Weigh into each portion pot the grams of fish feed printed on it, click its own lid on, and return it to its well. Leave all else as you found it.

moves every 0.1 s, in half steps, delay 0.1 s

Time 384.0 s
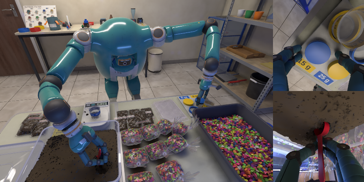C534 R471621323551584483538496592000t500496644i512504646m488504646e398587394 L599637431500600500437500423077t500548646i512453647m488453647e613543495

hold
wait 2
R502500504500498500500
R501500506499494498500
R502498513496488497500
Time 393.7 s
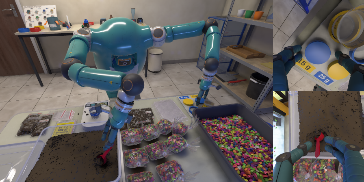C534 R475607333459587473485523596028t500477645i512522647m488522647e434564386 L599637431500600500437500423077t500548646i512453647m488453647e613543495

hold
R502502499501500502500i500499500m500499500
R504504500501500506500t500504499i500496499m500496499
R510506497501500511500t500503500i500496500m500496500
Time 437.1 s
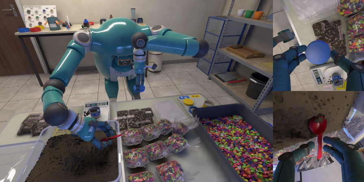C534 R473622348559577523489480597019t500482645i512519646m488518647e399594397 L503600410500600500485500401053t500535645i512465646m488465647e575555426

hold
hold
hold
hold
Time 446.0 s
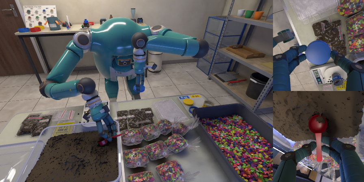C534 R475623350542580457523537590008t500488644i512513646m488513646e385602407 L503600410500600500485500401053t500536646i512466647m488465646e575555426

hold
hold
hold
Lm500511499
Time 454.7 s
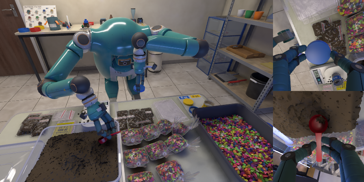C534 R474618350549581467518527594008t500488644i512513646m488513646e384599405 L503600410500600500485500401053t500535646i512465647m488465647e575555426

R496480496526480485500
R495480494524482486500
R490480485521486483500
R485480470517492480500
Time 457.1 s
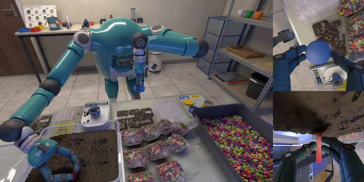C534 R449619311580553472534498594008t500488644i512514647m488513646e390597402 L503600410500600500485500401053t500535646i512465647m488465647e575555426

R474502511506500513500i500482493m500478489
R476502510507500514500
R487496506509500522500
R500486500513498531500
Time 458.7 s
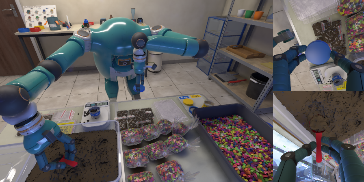C534 R448603312531595493536495593008t500488644i512513647m488513646e408565386 L503600410500600500485500401053t500535646i512465647m488465647e575555426

hold
R496498500497500490500
R488496504494502479500
R479490506487504464500
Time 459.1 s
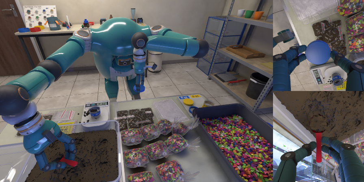C534 R448603312533594493535495593008t500488644i512513647m488513646e407566386 L503600410500600500485500401053t500535646i512465647m488465647e575555426

R471486510482504451500
R467484510478504442500
R467484510478504437500
R468484512477504436500
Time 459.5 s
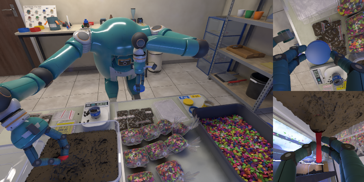C534 R443600314562576481536494593008t500488644i512513647m488513646e389579394 L503600410500600500485500401053t500535646i512465647m488465647e575555426

R466486513477506436500
R469488513477506436500
R472490512479504439500
R477492507481504449500
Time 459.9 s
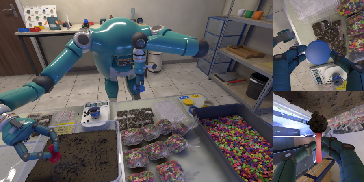C534 R437595316588536468537492593008t500488644i512513647m488513646e380596407 L503600410500600500485500401053t500535646i512465647m488465647e575555426

R483494506486502462500
R491498504493502477500
hold
R502500499501500502500
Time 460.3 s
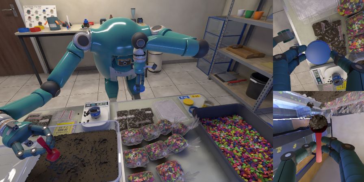C534 R433593317593505464536491593008t500488644i512513647m488513646e383606412 L503600410500600500485500401053t500535646i512465647m488465647e575555426

R504502498503498510500t500522489i500482492
R512504496507498523500
R519506493513498538500
R525506492517496552500
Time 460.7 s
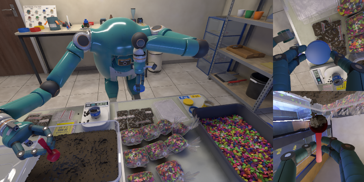C534 R434594317593513465536491593008t500487644i512513647m488512646e382604411 L503600410500600500485500401053t500535646i512465647m488465647e575555426

R529512490521496559500 Li500511497
R530514489522496563500
R530514489523496564500
R532514488523496564500
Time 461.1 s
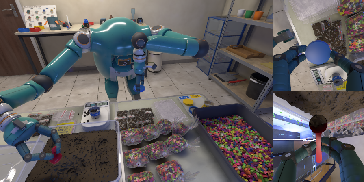C534 R440598315580554473536494593008t500487644i512513647m488512646e381590402 L503600410500600500485500401053t500535646i512465646m488465647e575555426

R532514488521496565500
R532516488521496561500
R531514491519498555500
R524510495515498544500 Lt500485497i500512498m500512498
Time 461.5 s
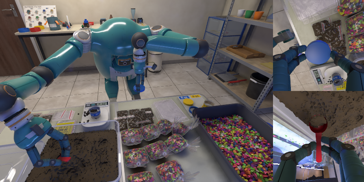C534 R445602313546588486536496593008t500487644i512513647m488512646e396573390 L503600410500600500485500401053t500535646i512465646m488465647e575555426

R516506496510498529500
R508504498505498515500
hold
hold
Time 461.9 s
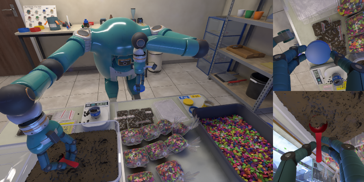C534 R448603312524597494536497593008t500487644i512513647m488512646e411563386 L503600410500600500485500401053t500535646i512465646m488465647e575555426

hold
hold
hold
hold
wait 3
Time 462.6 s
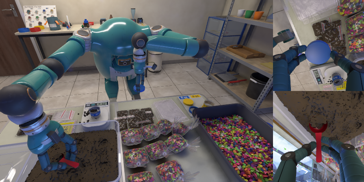C534 R448603312524597494536497593008t500487644i512513647m488512646e411563385 L503600410500600500485500401053t500535646i512465646m488465647e575555426

R501498515499502498500
R504496534
R506496557499504498500
R510494578500504496500
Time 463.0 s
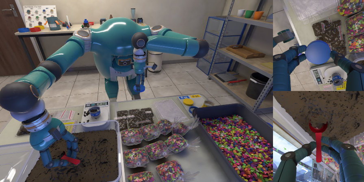C534 R449603315524597493536497593008t500487644i512513647m488512646e406567387 L503600410500600500485500401053t500535646i512465646m488465647e575555426

R512496595502506495500
R513494603502506495500i500481491m500479490e428538531
R515494606501506493500e425518533
R514494609503506492500e431508532
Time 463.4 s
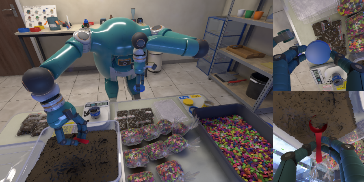C534 R451602334527596492540497592008t500487644i512513647m488512646e391577393 L503600410500600500485500401053t500535646i512465646m488465647e575555426

R514494609504506494500
R516496608504506494500
R513496603502504490500
R513498597498502487500
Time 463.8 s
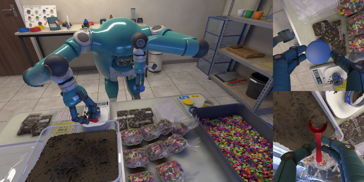C534 R454602358531595491544494589008t500487644i512513647m488512646e379580399 L503600410500600500485500401053t500535646i512465646m488465647e575555426

R510500587496502484500
R507502577495500480500
R500500563492500475500
R496500551488498468500
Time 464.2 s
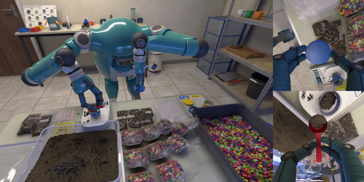C534 R456602376541590488545492589008t500487644i512513647m488512646e369584407 L503600410500600500485500401053t500535646i512465646m488465647e575555426

R492496533484498463500
R487494520481498458500
R482494513481498453500
R477498512480500452500
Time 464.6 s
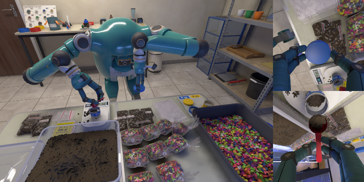C534 R455600384563574479542490590008t500487644i512513647m488512646e358592425 L503600410500600500485500401053t500535646i512465646m488465647e575555426

R474500511480500452500
R474504511479500454500
R476506510479500454500e532582623
R476506510480500456500e548574610
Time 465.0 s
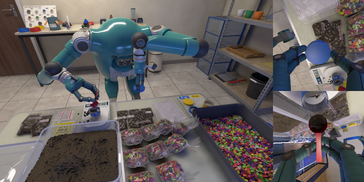C534 R451599386585543470538489592008t500487644i512513647m488512646e356610452 L503600410500600500485500401053t500535646i512465646m488465647e575555426

R479504508483500462500
R483504506486500467500
R486506507488500472500e557544552
R487506506489500474500e559540542
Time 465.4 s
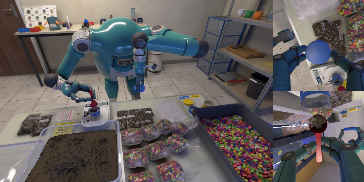C534 R446599388593513466536490593008t500487644i512513647m488512646e366623471 L503600410500600500485500401053t500535646i512465646m488465647e575555426

R487504506488500477500e552530532
R489504505489500479500
R492504506494498483500
R495502503496498488500
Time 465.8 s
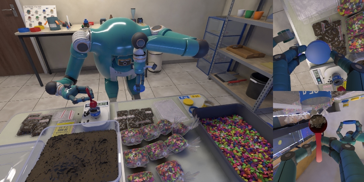C534 R444599389593493465534492594008t500487644i512513647m488512646e377630479 L503600410500600500485500401053t500535646i512465646m488465647e575555426

R498500501497500495500
hold
hold
hold
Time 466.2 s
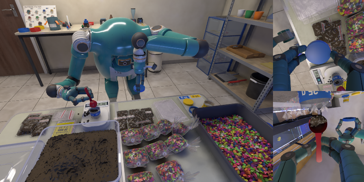C534 R443599389593487466534492594008t500487644i512513647m488512646e380631481 L503600410500600500485500401053t500535646i512465646m488465647e575555426

hold
hold
hold
hold
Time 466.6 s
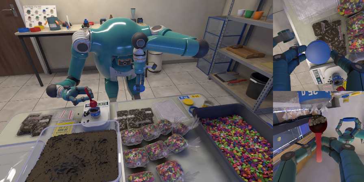C534 R443599389593487466534492594008t500487644i512513647m488512646e380631481 L503600410500600500485500401053t500535646i512465646m488465647e575555426

hold
hold
hold
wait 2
R496502502496500493500
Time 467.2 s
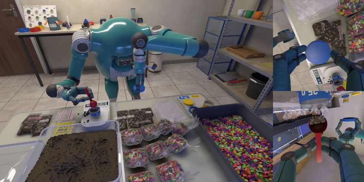C534 R443599389593487466534492594008t500487644i512513647m488512646e380631481 L503600410500600500485500401053t500535646i512465646m488465647e575555426

R493504504494500487500
R495502503495500489500
hold
R500500500
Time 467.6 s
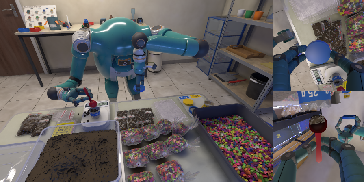C534 R442599390592480466533493594008t500487644i512513647m488512646e384633482 L503600410500600500485500401053t500535646i512465646m488465647e575555426

hold
hold
R496502502499500494500
R493504504496500487500
hold
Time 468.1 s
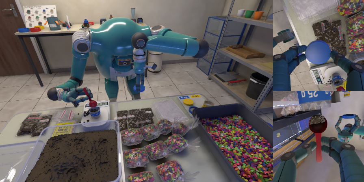C534 R441600390591477466533492594008t500487644i512513647m488512646e385633482 L503600410500600500485500401053t500535646i512465646m488465647e575555426

R498502501498500496500
R500500500
hold
hold
R496502502496500493500
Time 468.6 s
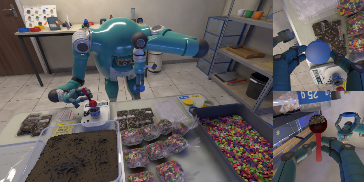C534 R441600390590473467533493594008t500487644i512513647m488512646e388634483 L503600410500600500485500401053t500535646i512465646m488465647e575555426

R495504503494500487500
R496504502496500491500
hold
hold
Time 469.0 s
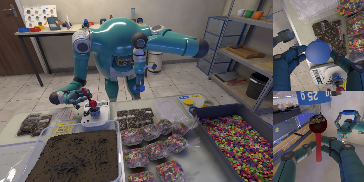C534 R440600391589467468532494594008t500487644i512513647m488512646e391635484 L503600410500600500485500401053t500535646i512465646m488465647e575555426

hold
hold
hold
hold
hold
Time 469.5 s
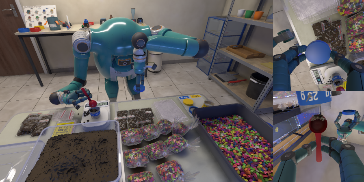C534 R440600391589467468532494594008t500487644i512513647m488512646e391635484 L503600410500600500485500401053t500535646i512465646m488465647e575555426

hold
hold
hold
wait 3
R498496501498500496500 Li500511499
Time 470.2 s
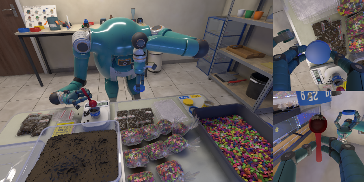C534 R440600391589467468532494594008t500487644i512513647m488512646e391635484 L503600410500600500485500401053t500535646i512465646m488465647e575555426

R496492502499500494500
R496488500497500490500
R494484501494500487500t500523488m500480491e529510495
R495482503493500486500e539512494
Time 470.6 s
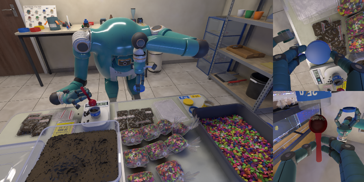C534 R439599391587463468532493595008t500487644i512513647m488512646e392636484 L503600410500600500485500401053t500535646i512465647m488465647e575555426

R495480503496500487500e539510494
R496484502497500490500e532508493
R498490501496500493500e526506494
Re516504496
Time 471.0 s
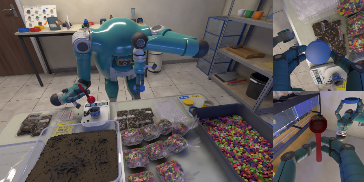C534 R438595391583454470531494595008t500487644i512513647m488513646e400638482 L503600410500600500485500401053t500535646i512465647m488465647e575555426

hold
hold
R503498496504500507500
R506498490507500519500
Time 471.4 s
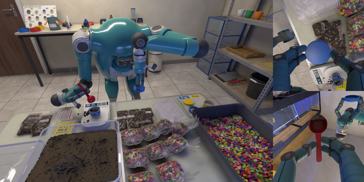C534 R438594391583452470531495595008t500487644i512513647m488513646e402638482 L503600410500600500485500401053t500535646i512465647m488465647e575555426

R512496479514500533500
R516494470520500544500
R521490456521500552500
R524486441522500554500
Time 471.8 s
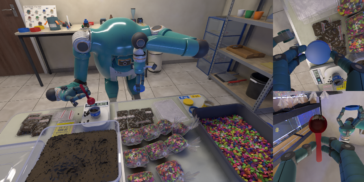C534 R441594387591475467532493594008t500487644i512513647m488513646e390636477 L503600410500600500485500401053t500535646i512465647m488465647e575555426

R531480424524500553500
R533476410523502551500
R526484400520502548500
R518498397515500544500
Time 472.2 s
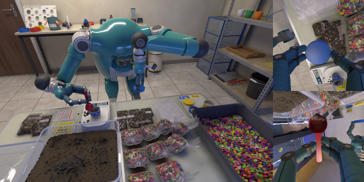C534 R447591372593518467535490593008t500487644i512513647m488513646e370622450 L503600410500600500485500401053t500535646i512465647m488465647e575555426

R504520395507500537500
R491538397501498529500e522456419
R484550401500496522500
R486550409498496519500
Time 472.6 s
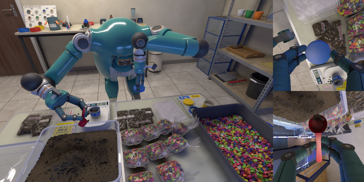C534 R448596350584545470537494593008t500487644i512513647m488513646e368607426 L503600410500600500485500401053t500535646i512465647m488465647e575555426

R487540430496498515500
R491532455496498511500
R495542480
R497558495501500502500
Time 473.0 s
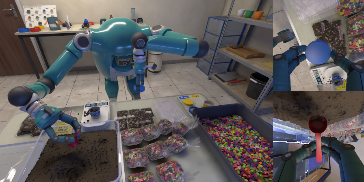C534 R446605334580553471534500594008t500487644i512513647m488513646e374603416 L503600410500600500485500401053t500535646i512465647m488465647e575555426

R491558504
R484542508
R484530508
R487524506
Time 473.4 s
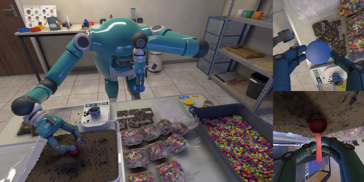C534 R444616334579554472534499594008t500487644i512513647m488513646e374607419 L503600410500600500485500401053t500535646i512465647m488465647e575555426

R489520505
R490516503501500502500
R490510503501500506500
R489506505504500512500
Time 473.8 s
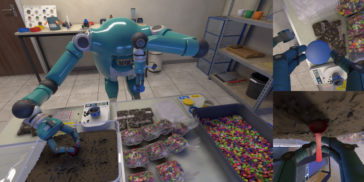C534 R442620335579554472534500594008t500487644i512513647m488513646e373608422 L503600410500600500485500401053t500535646i512465647m488465647e575555426

R487504506506500513500
R489500505507500514500
R496494502509500522500
R504484498513500530500
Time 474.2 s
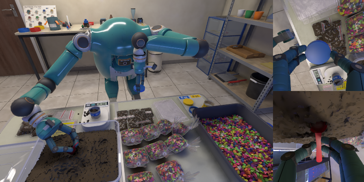C534 R439621337574562474534499594008t500487644i512513647m488513646e371605421 L503600410500600500485500401053t500535646i512465647m488465647e575555426

R508472494515500535500
R513462494517500538500
R516452492517500538500
R521450492517502538500
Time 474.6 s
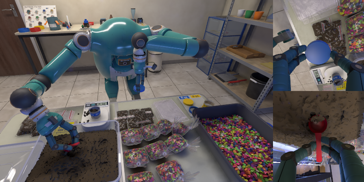C534 R440616336556581481534498594008t500487644i512513647m488513646e373594410 L503600410500600500485500401053t500535646i512465647m488465647e575555426

R524456490518502540500
R526462489517500538500
R517470494512500523500
R507478496504500509500
